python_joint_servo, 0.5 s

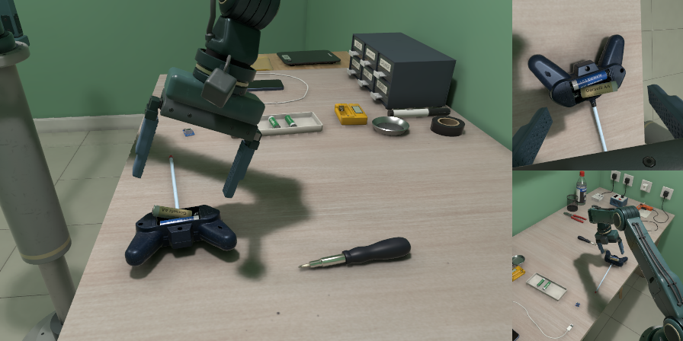R joints 31 65 60 45 64 11, 409 -380 840, -38 -13 -91, -91 -12 40, 106. Camera 457 -807 1096, 8 86 -51, 100 -9 -1
arm.servo_j([0.549, 1.139, 1.047, 0.777, 1.112, 0.194])
arm.gripper.move(0.106)

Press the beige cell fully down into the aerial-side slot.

arm.servo_j([0.548, 1.164, 1.040, 0.755, 1.098, 0.217])
